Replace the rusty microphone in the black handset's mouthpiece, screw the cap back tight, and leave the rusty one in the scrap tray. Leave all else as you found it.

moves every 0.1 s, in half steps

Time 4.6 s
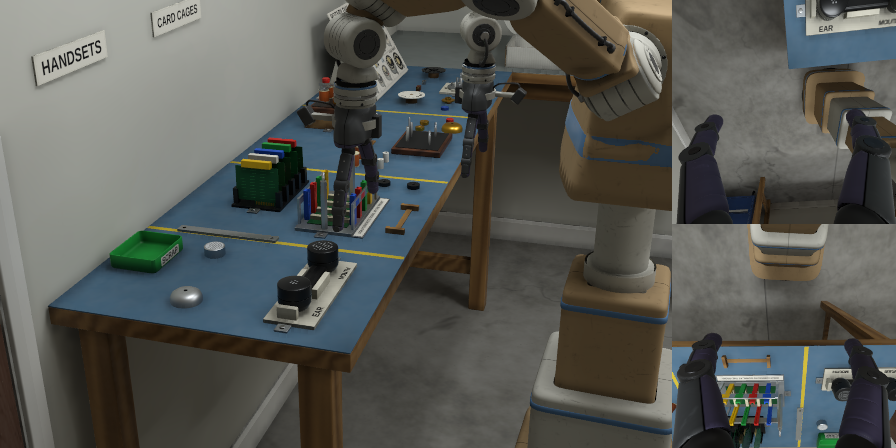C524 R564638648500600500465500406126t500426646i500574647e583549695 L507621551500600500535500594126t500575646i500426647e553536522

R503498501 L503496501
B501500503
B503499510
B507498520
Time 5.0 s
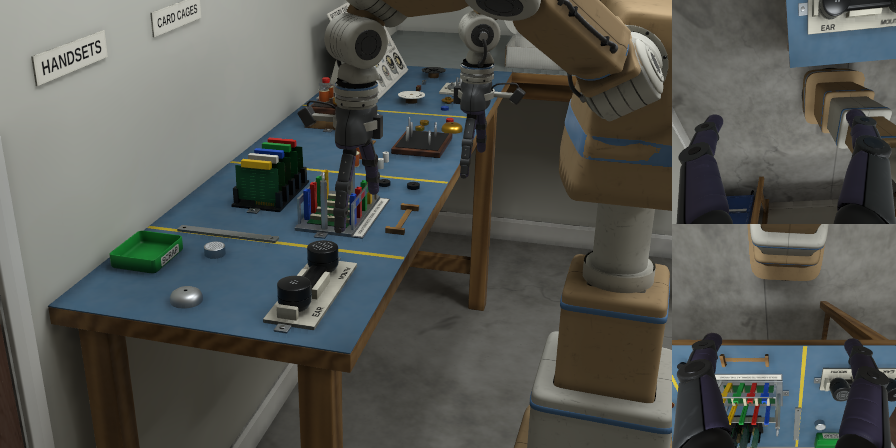C524 R563638647500600500467500406126t500426646i500574647e582549695 L508621549500600500533500594126t500575646i500426647e553536522

R503498503 L503498503 B510498530
B514497540
B517496549
B520496558
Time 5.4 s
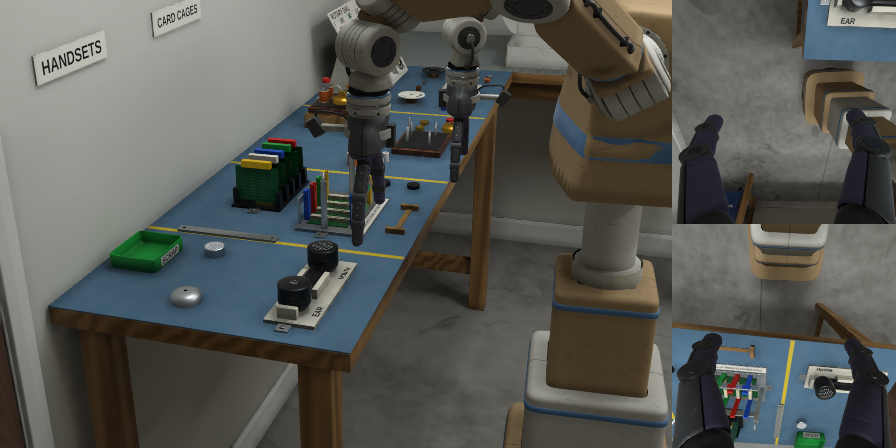C524 R555638642500600500478500402126t500426646i500574647e569549692 L512621538500600500521500598126t500575646i500426647e560536517

B522496564
B524495572
B526495576
B528495581
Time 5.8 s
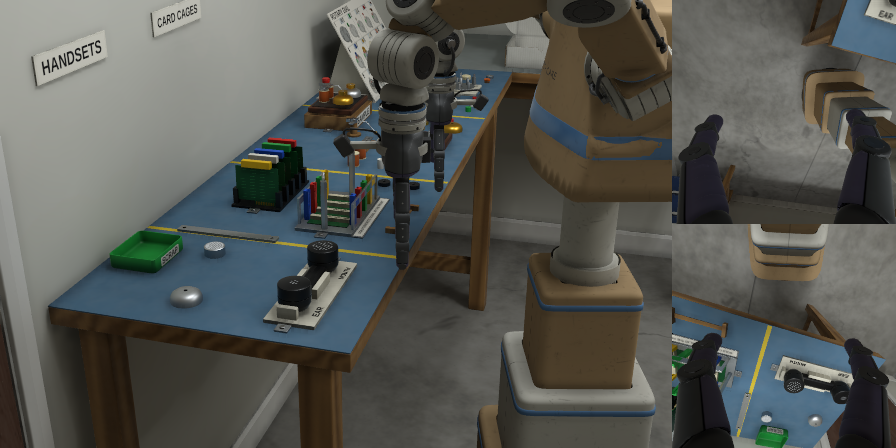C524 R543638631500600500499500400126t500426646i500574647e547549683 L523621521500600500500500600126t500575646i500426647e574536510

B528495582
B529495585
B529495585
B528495582
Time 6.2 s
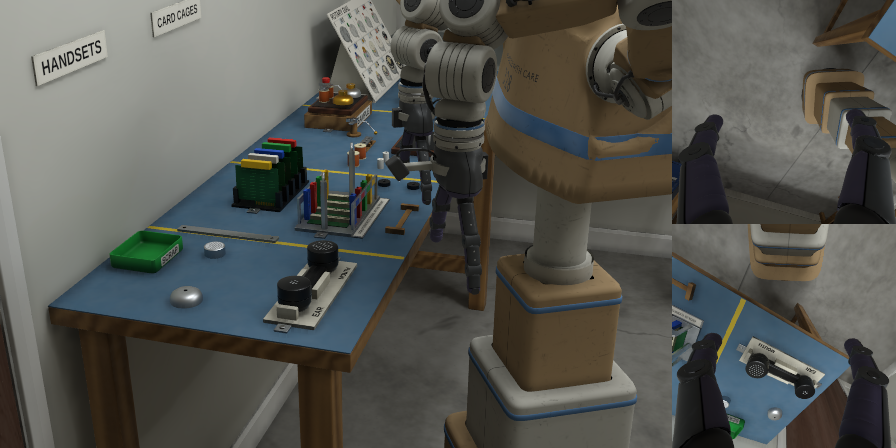C524 R533638616500600500523500403126t500426646i500574647e525549668 L540621503500600500476500597126t500575646i500426647e591536505

B527495581
B526495576
B524496571
B522496564
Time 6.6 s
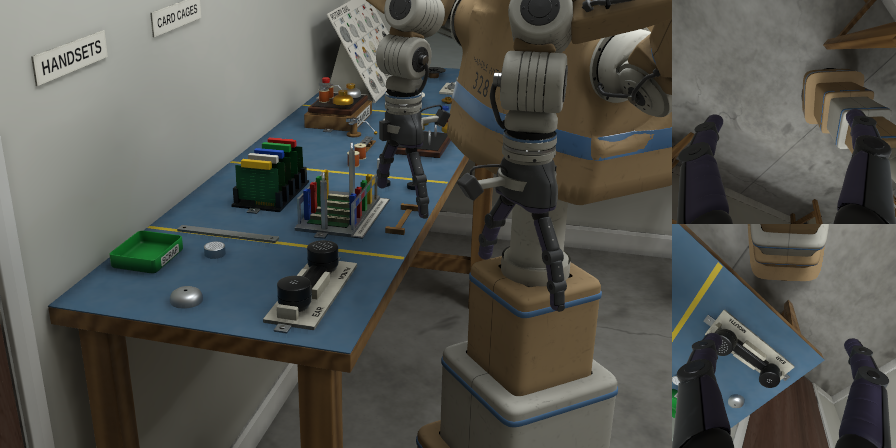C524 R527638600500600500544500410126t500426646i500574647e507549648 L558621492500600500456500590126t500575646i500426647e609536505

B520496557
B517496550
B513497540
B510498531
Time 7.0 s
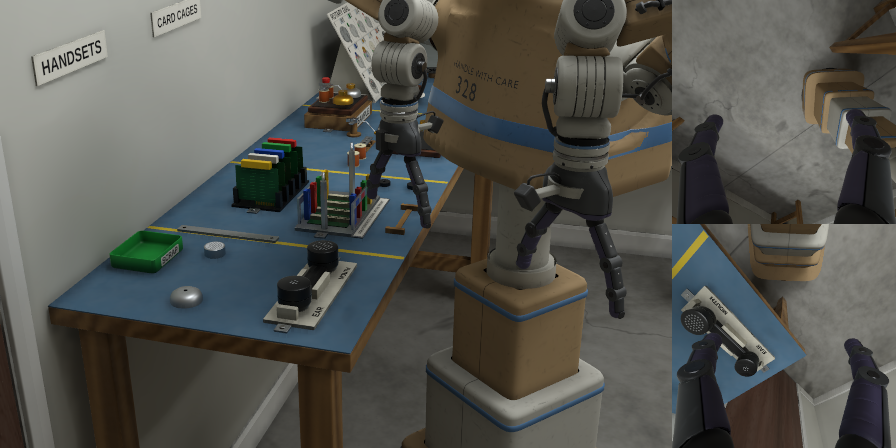C524 R525638590500600500555500417126t500426646i500574647e498549634 L570621487500600500444500583126t500575646i500426647e620536507

B507499520
B503499509
hold
hold
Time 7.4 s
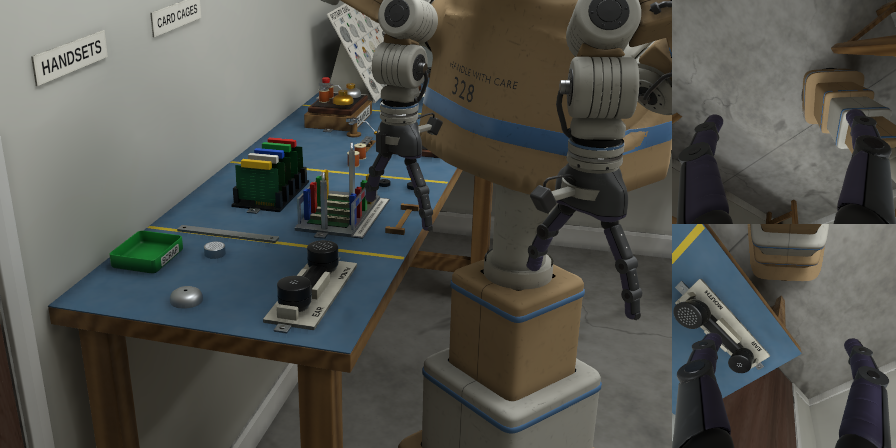C524 R525638588500600500557500418126t500426646i500574647e496549630 L573621486500600500442500582126t500575646i500426647e622536507

hold
hold
R492504512500508500500t500503500i500497500
R484510523500518500500t500512500i500488500
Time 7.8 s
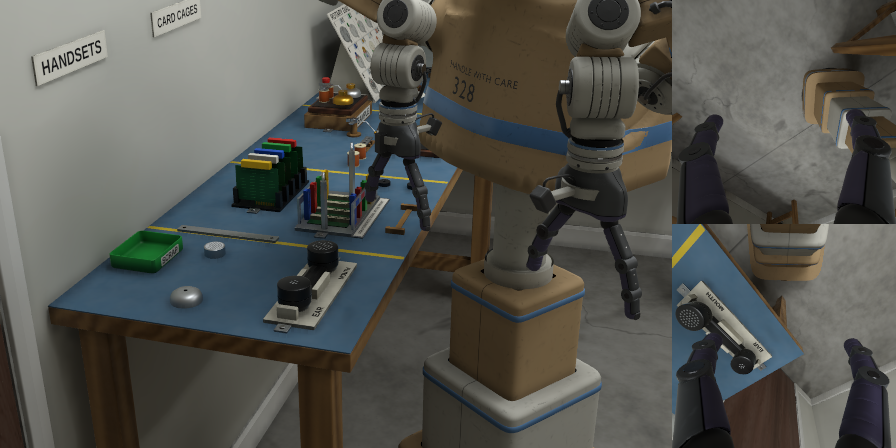C524 R524639589500600500554500416126t500427646i500572647e496549631 L573621486500600500442500582126t500575646i500426647e622536507

R470520540500530500500
R460526552500540500500t500510500i500489500
R450534563500552500500t500507499i500490499
R444540570500560500500t500506500i500489500e444528555
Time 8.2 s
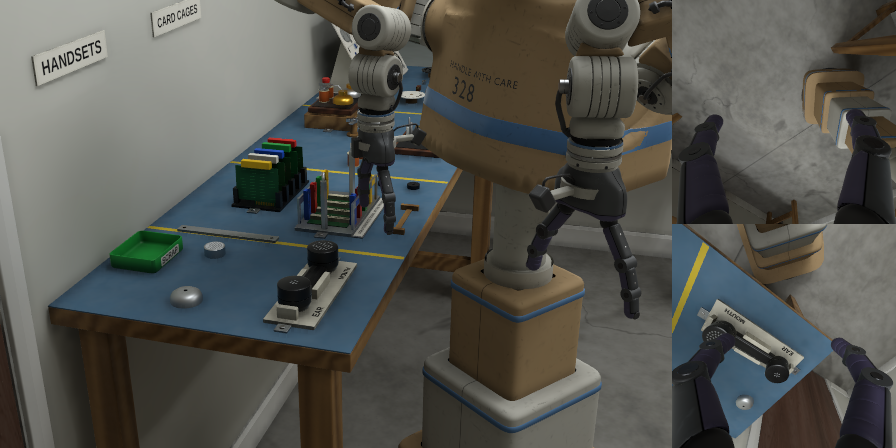C524 R515645599500600500526500403099t500441646i500557647e486554638 L573621486500600500442500582126t500575646i500426647e622536507

R441542573500560500500t500506500i500489500e452514559
R440542576500562500500t500506500i500489500e457514564
R441540573501562502500t500507500i500496500
R442540575501562502500t500507500i500495500
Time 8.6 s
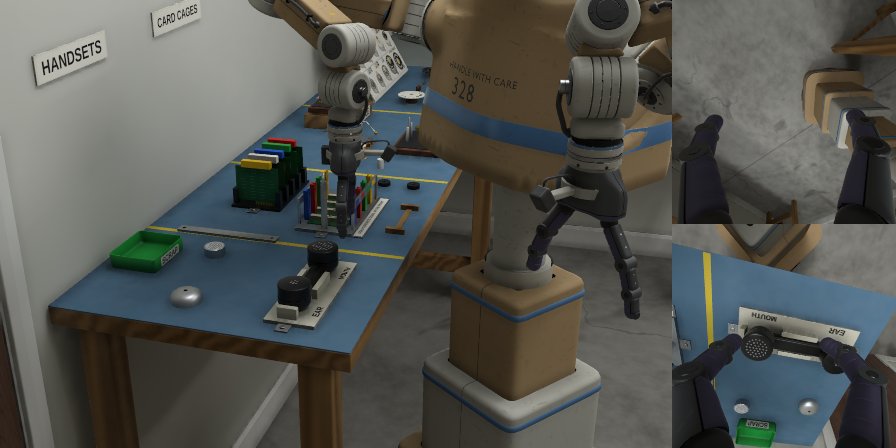C524 R502655614500600500481500402081t500449646i500547647e476558651 L573621486500600500442500582126t500575646i500426647e622536507

R449536565500554500500t500505500i500499500
R454532558500548500500t500502500i500489499
R465524545500536500500i500499500
R477516532501524502500t500503500
